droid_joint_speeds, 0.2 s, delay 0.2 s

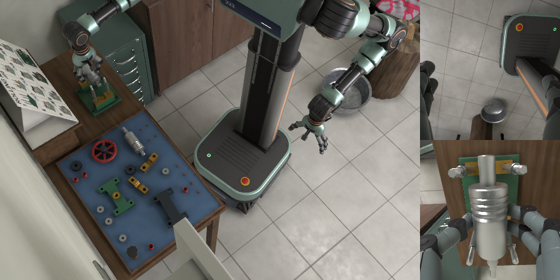R joints 5 40 79 40 -87 7, 431 -498 961, -1 0 -100, 97 -24 -1, 33, tips 0 -25 146, 12 25 147, -12 25 147. L joints -57 21 118 13 -60 101, 93 309 874, 0 0 -100, 0 -100 0, 126, tips 0 75 145, 12 -74 147, -12 -74 147. Torso joints 932. Base. Camera 996 494 2446, -37 -27 -89, -62 79 2

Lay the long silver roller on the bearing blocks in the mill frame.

[0.12, -0.21, -0.47, -0.19, 0.31, -0.21, 0.86, 0.000, 0.000, 0.000, 0.000, 0.000, 0.000, 0.000, 0.000, 0.000, 0.00, 0.00, 0.00, 0.00, 0.01, 0.00, 0.00, 0.000, 0.000, 0.000, 0.000, 0.000, 0.000, 0.000, 0.000, 0.000, 0.000, 0.000, 0.000, 0.00]
